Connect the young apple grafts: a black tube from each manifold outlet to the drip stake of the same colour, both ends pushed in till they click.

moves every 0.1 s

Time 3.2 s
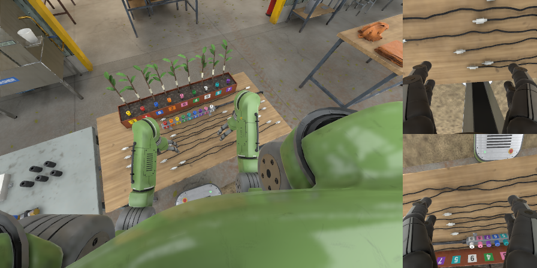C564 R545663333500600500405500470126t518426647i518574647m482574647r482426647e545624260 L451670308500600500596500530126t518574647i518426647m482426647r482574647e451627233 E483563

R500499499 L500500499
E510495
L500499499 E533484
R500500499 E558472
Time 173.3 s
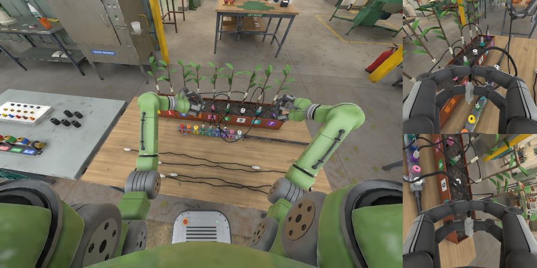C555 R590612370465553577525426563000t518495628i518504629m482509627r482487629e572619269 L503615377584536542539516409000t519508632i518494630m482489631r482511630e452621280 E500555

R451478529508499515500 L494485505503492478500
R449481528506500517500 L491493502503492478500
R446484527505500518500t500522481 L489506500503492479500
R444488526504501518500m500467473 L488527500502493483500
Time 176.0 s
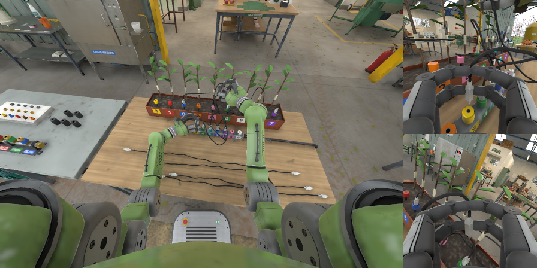C555 R530607399458511590580458543000t518495628i518504629m482510627r482487629e553627271 L496649381582500558558500418000t519508632i518494630m482489631r482511630e451637268 E500555

L500505500
L500511501500500499500
L500513500
L500511499
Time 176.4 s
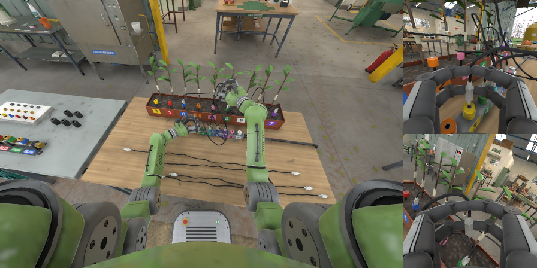C555 R530607399458511590580458543000t518495628i518504629m482510627r482487629e553627271 L497653381582499558558499418000t519508632i518494630m482489631r482511630e450637269 E500555

L500508499
L500507499
L499507498
L498509497m500539463r500460461
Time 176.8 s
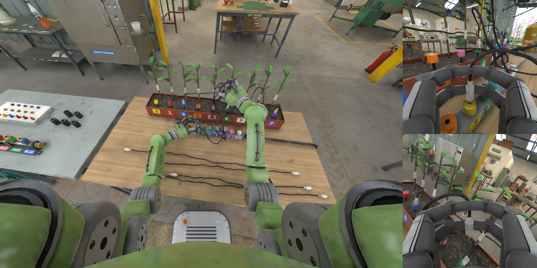C555 R530607400458511590580458543000t518495628i518504629m482510627r482487629e553627271 L496655381582499558558499418000t519508632i518494630m482490630r482512631e450637270 E500555

L498512497i500535464
L499513498
L499510498
L499508498
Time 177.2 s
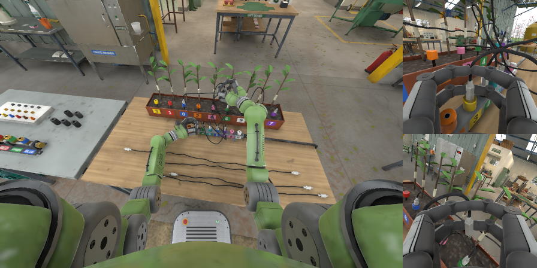C555 R530607400458511590580458543000t518495628i518504629m482510627r482487629e553627272 L496657381582499558558500418000t519508632i518494630m482490630r482512631e450638271 E500555

hold
hold
L500503498
L500500499
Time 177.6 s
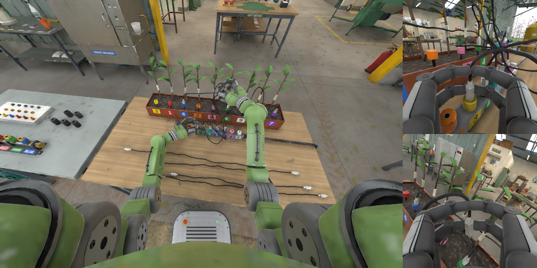C555 R530607400458511590580458543000t518495628i518504629m482510627r482487629e553627272 L496657381582499558558499418000t519508632i518494630m482489630r482512631e450638271 E500555

L500498499
L501496499
R500499498
hold
hold
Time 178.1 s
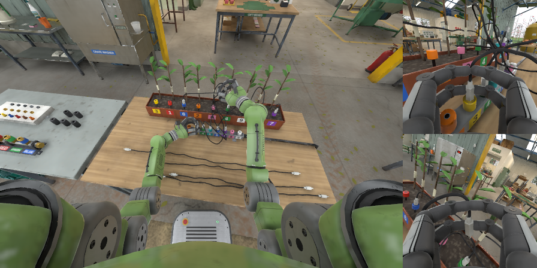C555 R530607399458511590580458543000t518495628i518504629m482510627r482487629e553627271 L496657380582499558558499418000t519508632i518494630m482489630r482511631e451638269 E500555

hold
L500498499t500476478i500532469m500536468r500463466
Rr500535469 L500500499t500489489i500517485m500522485r500477483
Lt500506497i500495498m500500498r500499497
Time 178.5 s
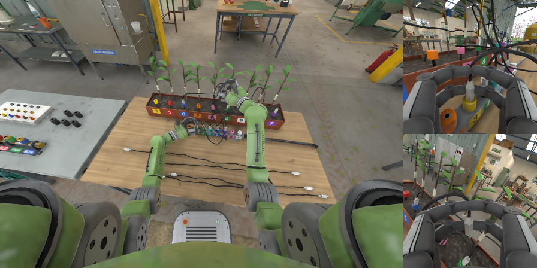C555 R530607399458511590580458543000t518495628i518504629m482510627r482487629e553627270 L496657380582499558558499418000t519508632i518494630m482489631r482512632e450638269 E500555

L500501499t499512499i500486500m500491500r500508499
Lt499513500i500484502m500490500r500509499
Lm500490500r500509499
Lt500502501i500495501m500496500r500504500
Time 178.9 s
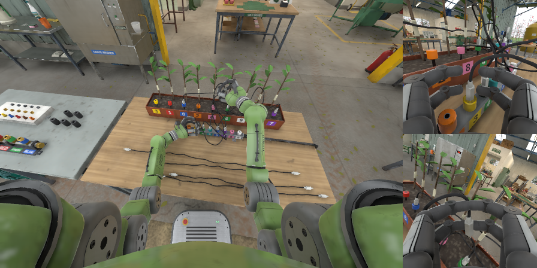C555 R530607399458511590580458543000t518495628i518504629m482510627r482487629e553627271 L496657381582499558558499418025t518521630i518480630m482480631r482520630e450638270 E500555

Lr500501500
Li500501500m500501500r500499500
Lm500501500
hold
L498499497
L487495490
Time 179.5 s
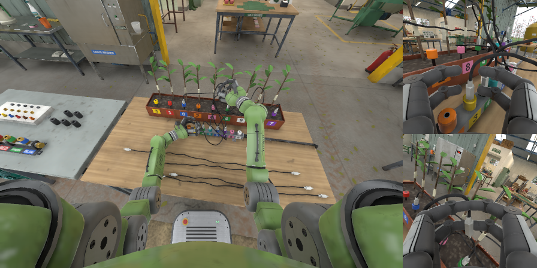C555 R530607399458511590580458543000t518495628i518504629m482510627r482487629e553627271 L496657380582499558558499418024t518520631i518480631m482479630r482521630e450638270 E500555

L476488483
L476472480
L482456482501501499500
L491444489501502499500
